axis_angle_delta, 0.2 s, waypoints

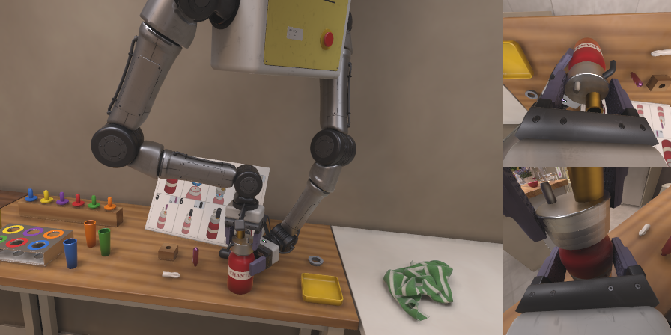R -15 79 82, -9 99 -9, 100 9 0, 73. L -17 87 152, -1 0 -100, 84 55 -1, 65. Base. Camera -625 607 606, 72 -63 -29, -64 -77 7

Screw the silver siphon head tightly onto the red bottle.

right position: 0.0 0.1 0.0; rotation: -0.50 -0.76 0.41 0.1; gripper: 6.0
left position: 0.0 0.0 0.0; rotation: 0.04 0.86 -0.50 0.1; gripper: 7.7
